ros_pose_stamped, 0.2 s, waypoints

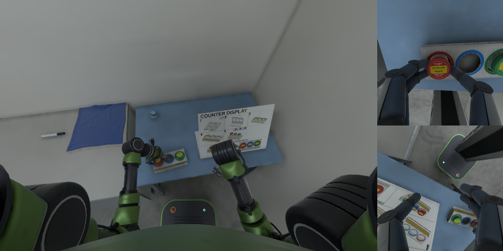R 308 -168 188, -13 2 -99, -69 71 11, 78, tips 0 -48 146, 12 47 147, -12 47 147. L 377 177 51, 0 0 -100, 14 -99 0, 38, tips 0 26 145, 12 -29 147, -12 -28 146. Base. Camera 99 0 910, 51 0 -86, 0 -100 0
right_pose: {position: {x: 0.3083, y: -0.1681, z: 0.1885}, orientation: {x: 0.376, y: -0.924, z: -0.035, w: 0.057}}
right_gripper: {position: 0.0777}
right_thumb: {thumb_x: 0.0000, thumb_y: -0.0477, thumb_z: 0.1457}
right_index: {index_x: 0.0115, index_y: 0.0470, index_z: 0.1468}
right_middle: {middle_x: -0.0115, middle_y: 0.0472, middle_z: 0.1471}
left_pose: {position: {x: 0.3769, y: 0.1769, z: 0.0514}, orientation: {x: 0.997, y: 0.072, z: 0.000, w: 0.002}}
left_gripper: {position: 0.0376}
left_thumb: {thumb_x: 0.0000, thumb_y: 0.0261, thumb_z: 0.1450}
left_index: {index_x: 0.0115, index_y: -0.0292, index_z: 0.1467}
left_middle: {middle_x: -0.0115, middle_y: -0.0280, middle_z: 0.1464}
base: {forward: 0.0000, left: 0.0000, turn_left: 0.000}

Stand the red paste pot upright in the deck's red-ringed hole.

right_pose: {position: {x: 0.3084, y: -0.1682, z: 0.1885}, orientation: {x: 0.376, y: -0.924, z: -0.036, w: 0.056}}
right_gripper: {position: 0.0779}
right_thumb: {thumb_x: 0.0000, thumb_y: -0.0477, thumb_z: 0.1456}
right_index: {index_x: 0.0115, index_y: 0.0466, index_z: 0.1468}
right_middle: {middle_x: -0.0115, middle_y: 0.0475, middle_z: 0.1471}
left_pose: {position: {x: 0.3768, y: 0.1764, z: 0.0487}, orientation: {x: 0.997, y: 0.072, z: 0.001, w: 0.002}}
left_gripper: {position: 0.0229}
left_thumb: {thumb_x: 0.0000, thumb_y: 0.0127, thumb_z: 0.1408}
left_index: {index_x: 0.0115, index_y: -0.0175, index_z: 0.1438}
left_middle: {middle_x: -0.0115, middle_y: -0.0175, middle_z: 0.1436}
